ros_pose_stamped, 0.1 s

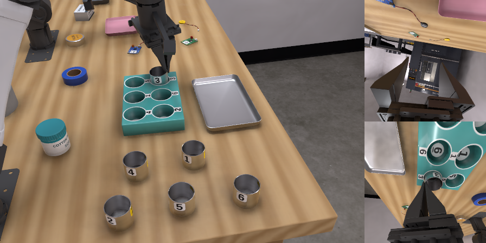R 385 -9 57, 5 15 -99, -96 -26 -9, 2. L 352 300 109, 83 -20 -51, 22 98 -2, 75. Camera 330 -669 439, 10 77 -63, 99 -16 -4
right_pose: {position: {x: 0.3848, y: -0.0093, z: 0.0566}, orientation: {x: -0.793, y: 0.604, z: 0.025, w: 0.075}}
right_gripper: {position: 0.0018}
left_pose: {position: {x: 0.3519, y: 0.2996, z: 0.1089}, orientation: {x: 0.090, y: 0.866, z: -0.064, w: 0.489}}
left_gripper: {position: 0.0750}

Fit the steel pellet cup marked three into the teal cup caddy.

right_pose: {position: {x: 0.3869, y: -0.0086, z: 0.0479}, orientation: {x: -0.793, y: 0.607, z: 0.030, w: 0.048}}
right_gripper: {position: 0.0000}
